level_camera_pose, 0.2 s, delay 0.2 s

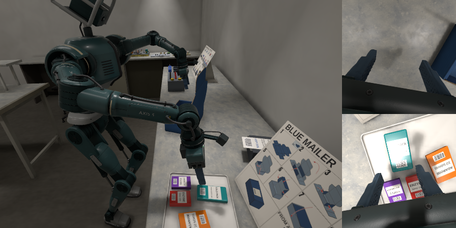R 83 448 429, 22 97 -3, -13 0 -99, 60. L 93 414 1170, 21 98 -3, -17 0 -99, 80. Base. Camera 551, -2 47 88, 100 4 0
R521612357522597497487500401060 L523604543521598497483500401080 B500500500

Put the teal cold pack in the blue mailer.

R528626356523597497487500401070
